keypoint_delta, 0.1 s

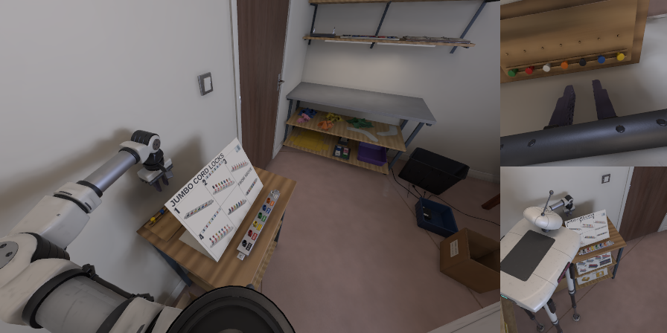R -359 516 463, -14 99 6, -41 0 -91, 27. Base. Camera 681, 0 66 75, 100 0 0

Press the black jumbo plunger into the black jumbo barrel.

R493551503502500501496499504 B500500500
